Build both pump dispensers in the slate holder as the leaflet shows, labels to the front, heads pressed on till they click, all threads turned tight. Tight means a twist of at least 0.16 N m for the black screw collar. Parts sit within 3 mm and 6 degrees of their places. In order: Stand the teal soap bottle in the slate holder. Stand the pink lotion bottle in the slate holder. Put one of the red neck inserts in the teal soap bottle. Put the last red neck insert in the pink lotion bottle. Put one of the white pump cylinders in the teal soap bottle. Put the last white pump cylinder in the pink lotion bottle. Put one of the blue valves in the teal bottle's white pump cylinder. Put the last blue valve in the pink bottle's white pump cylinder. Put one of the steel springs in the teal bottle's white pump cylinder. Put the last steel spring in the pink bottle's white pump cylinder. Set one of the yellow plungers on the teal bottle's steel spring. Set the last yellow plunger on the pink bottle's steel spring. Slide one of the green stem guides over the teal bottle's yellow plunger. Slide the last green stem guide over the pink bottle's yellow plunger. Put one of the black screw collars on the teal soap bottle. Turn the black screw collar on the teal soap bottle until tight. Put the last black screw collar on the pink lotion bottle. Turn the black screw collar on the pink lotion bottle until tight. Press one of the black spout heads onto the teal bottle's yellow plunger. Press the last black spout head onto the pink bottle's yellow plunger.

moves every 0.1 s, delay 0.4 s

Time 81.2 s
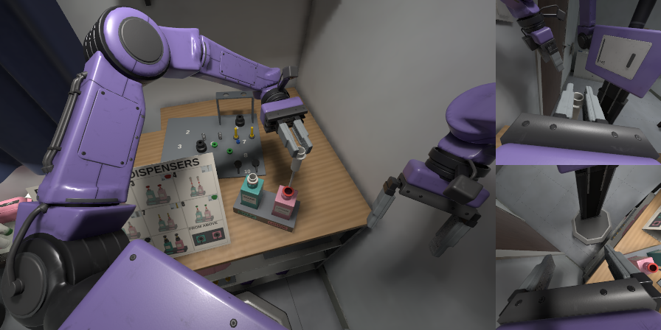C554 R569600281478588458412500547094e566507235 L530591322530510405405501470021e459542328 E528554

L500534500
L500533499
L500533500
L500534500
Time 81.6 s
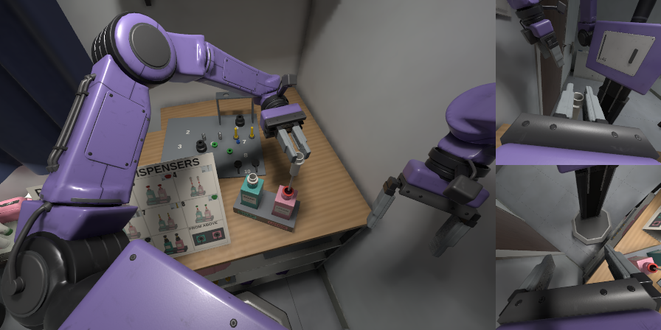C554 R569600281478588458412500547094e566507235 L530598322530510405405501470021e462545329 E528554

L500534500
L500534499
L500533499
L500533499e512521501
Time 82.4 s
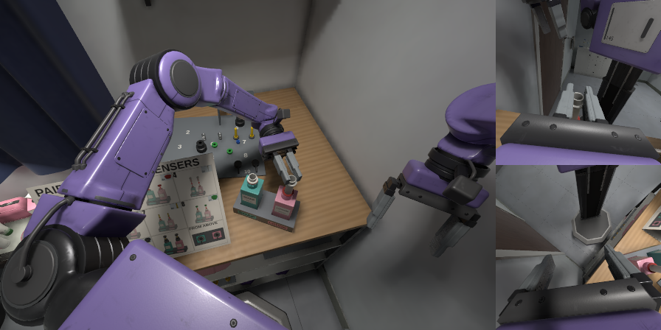C554 R569600281478588458412500547094e566507235 L530621322530511405405501470021e469560332 E528554

hold
hold
hold
L500500500500500500513
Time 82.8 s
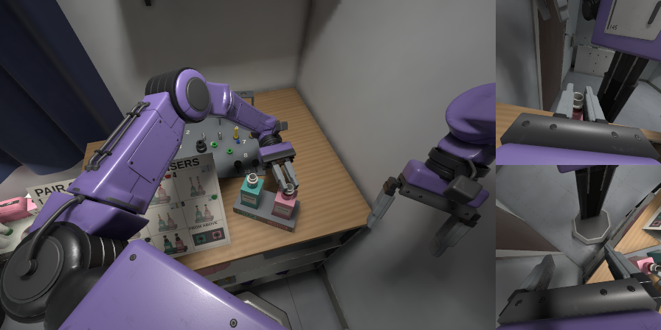C554 R569600281478588458412500547094e566507235 L530629322530511405404501470021e471565332 E528554

hold
hold
hold
L499493502501500501500
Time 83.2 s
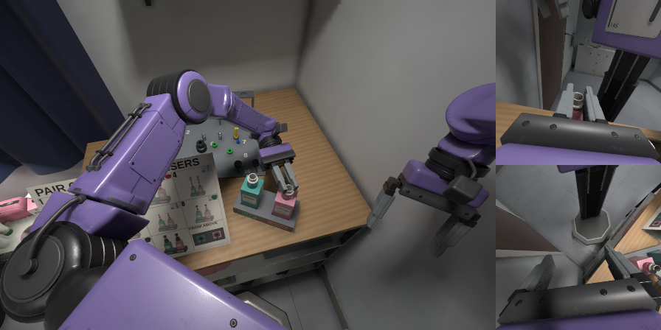C554 R569600281478588458412500547094e566507235 L530630322530511405405501470021e471565332 E528554

L497483506503500501500
L490479521511502504500
L478486541523504507497
L468497562533506509500
L462505575540508510500
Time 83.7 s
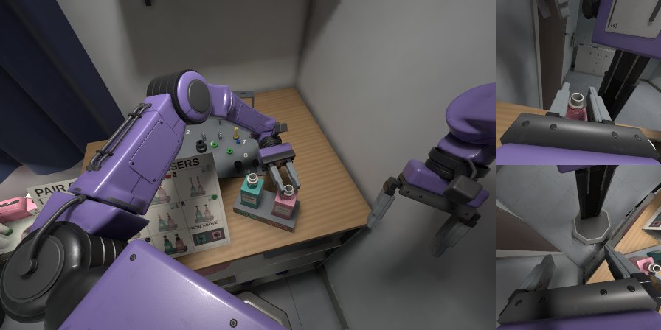C554 R569600281478588458412500547094e566507235 L530629322530512405405500470034e471563332 E528554

L460512581542508510500e511484491
L459519583544508510500e513489493
L460529582543508509500
L462538580542508508500
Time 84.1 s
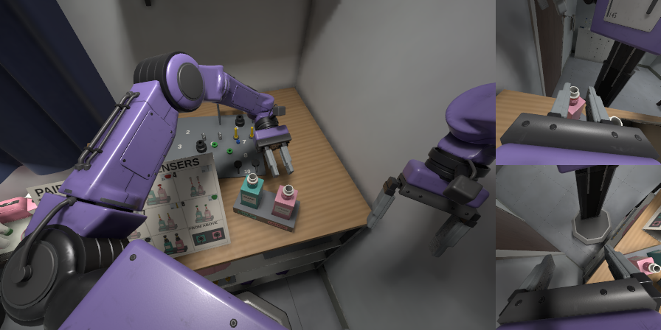C554 R569600281478588458412500547094e566507235 L523625337524539411403501474031e470554331 E528554

L464546577540508507500
L466552575539507506500
L467553572537507505500
L470552567535507503500
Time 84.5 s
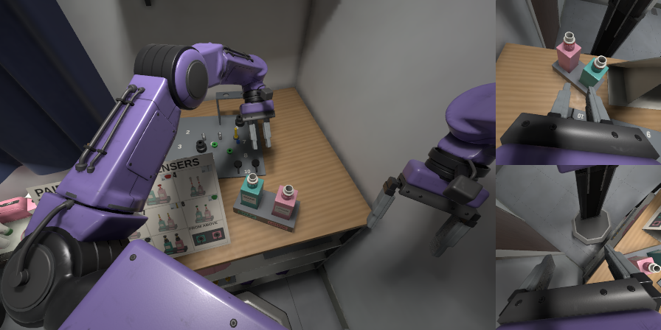C554 R569600281478588458412500547094e566507235 L509632365511579439401501483031e473553329 E528554

L476547554529506502500
L484541535520504501500
L492531518511502501500
hold
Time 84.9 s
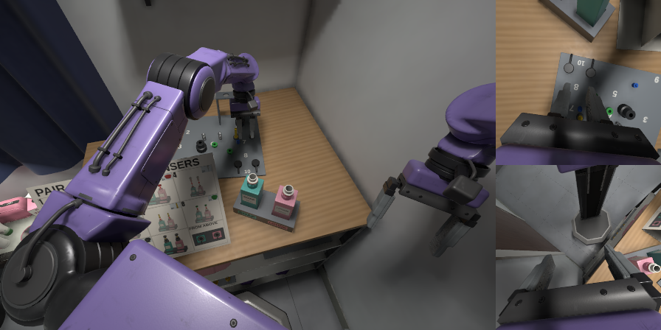C554 R569600281478588458412500547094e566507235 L498649390502597478400500491031e475560330 E528554

L500508502
hold
hold
hold
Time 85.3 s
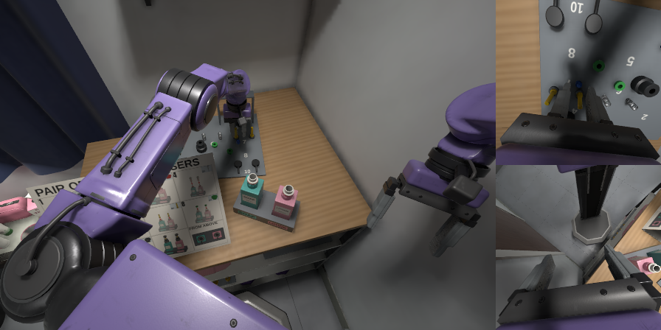C554 R569600281478588458412500547094e566507235 L492662402500600499400500496031e475567331 E528554

L500510500
L499519500
L499525500
L499524501
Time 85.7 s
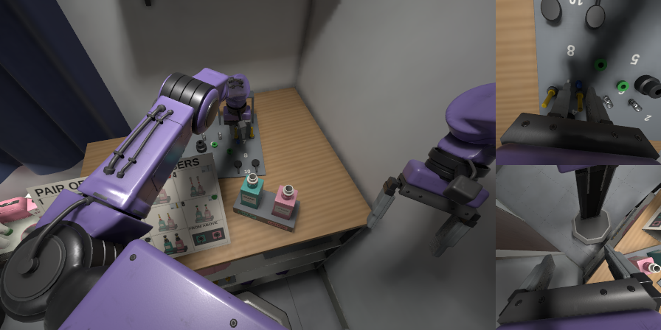C554 R569600281478588458412500547094e566507235 L492663402500600500400500496031e475567331 E528554

L500516501
hold
hold
L500500500500500500480
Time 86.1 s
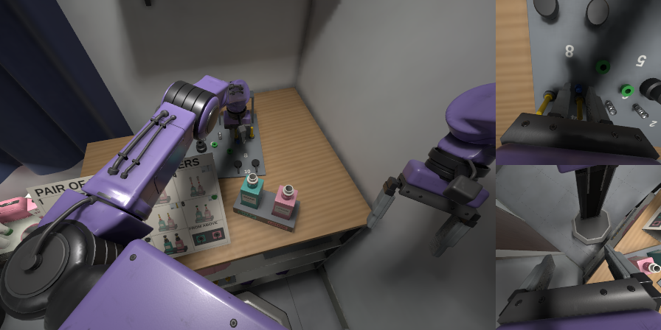C554 R569600281478588458412500547094e566507235 L492669402500600500400500496031e475571332 E528554

hold
hold
hold
L499500500500500500496
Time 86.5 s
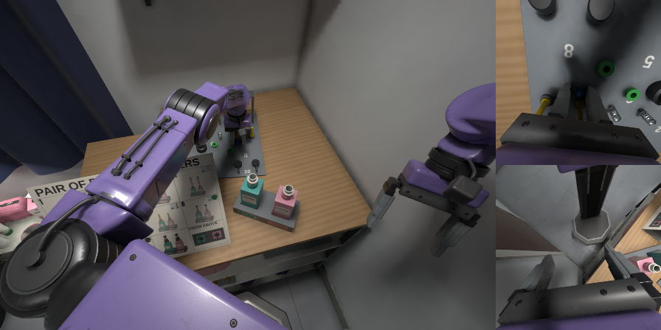C554 R569600281478588458412500547094e566507235 L492672402500600500400500496014e474575332 E528554

L499499500501500500505
hold
hold
L500500499
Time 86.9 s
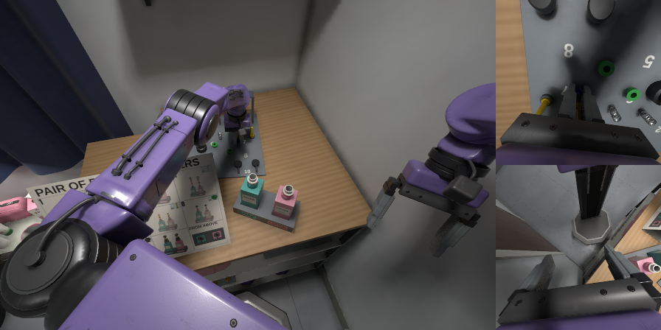C554 R569600281478588458412500547094e566507235 L492672402500600500400500496014e474576332 E528554

hold
hold
L501486500
L501470499
L503450492500502500500
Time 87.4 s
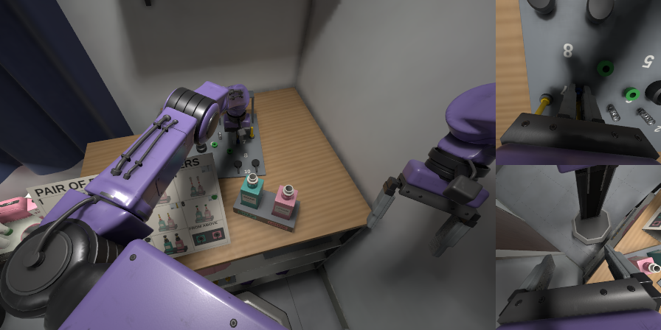C554 R569600281478588458412500547094e566507235 L492672402500600500400500496014e474575332 E528554

L504440480499504500500
L507436464499508500500e511422475
L509438451499510501500
L510441442499512501500
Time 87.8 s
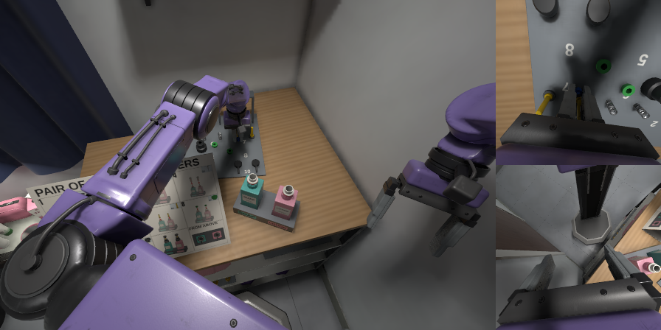C554 R569600281478588458412500547094e566507234 L492666402500600501400500496014e475571331 E528554

L511444438499513501500
L512450433499514500500
L513458429499516500500
L513468425499517501500
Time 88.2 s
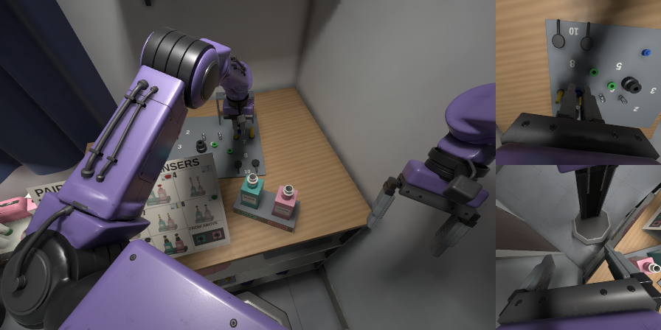C554 R569600281478588458412500547094e566507235 L495643388500600501400500507014e479540321 E528554

L514477422499517501500
L515487422498517501500
L514494426498516500500
L510499440498513500500
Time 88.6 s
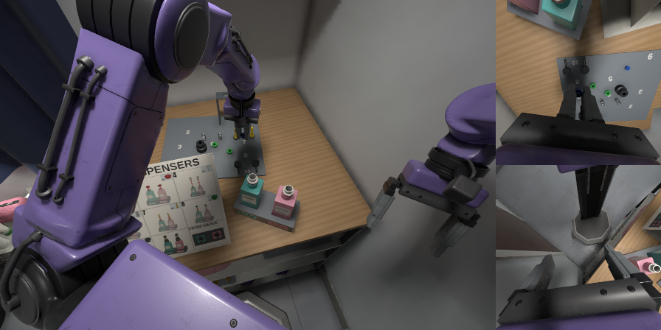C554 R569600281478588458412500547094e566507235 L499629368501600502402500522014e479523307 E528554

L507501456499510500500e490489480
L504502475e491494492
L503501489
hold
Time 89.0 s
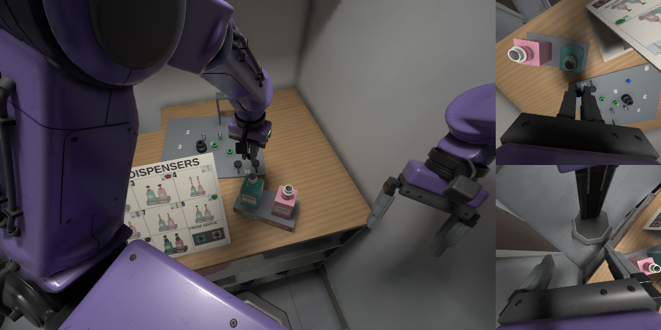C554 R569600281478588458412500547094e566507235 L503624343500600501408500540014e478512289 E528554

hold
hold
L500508500
L500515500
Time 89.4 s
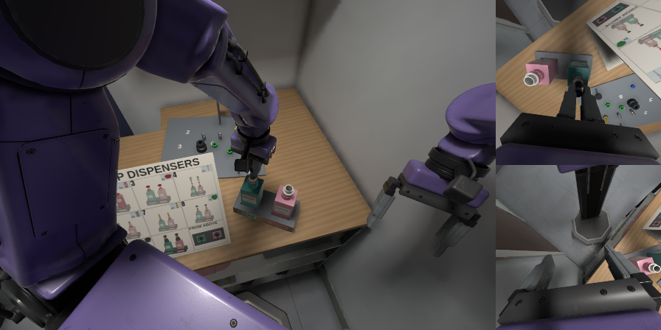C554 R569600281478588458412500547094e566507235 L505624334500600501411500546014e475509284 E528554

L500520500
L501518501
L500512500
L500505500
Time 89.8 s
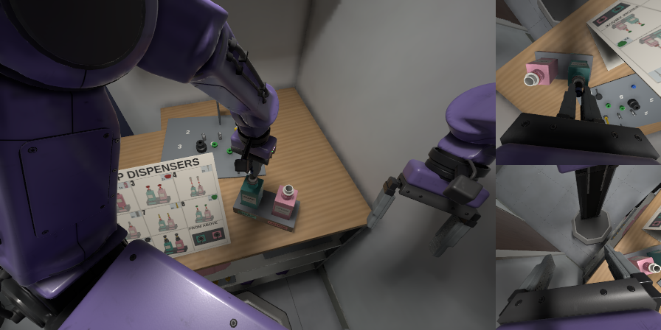C554 R569600281478588458412500547094e566507235 L505626334500600500411500546014e476509285 E528554

hold
hold
hold
L500500500500500500512
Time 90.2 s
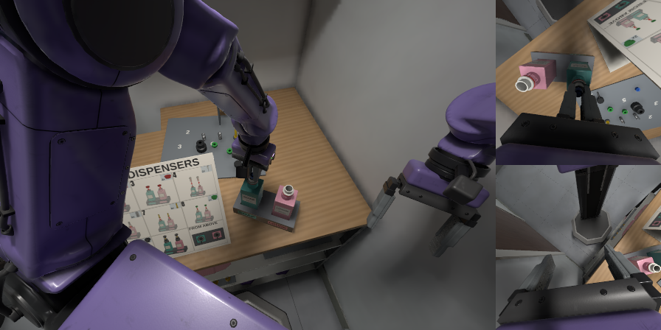C554 R569600281478588458412500547094e566507235 L505631334500600500411500546014e478511288 E528554

hold
hold
hold
L499498501500501500506
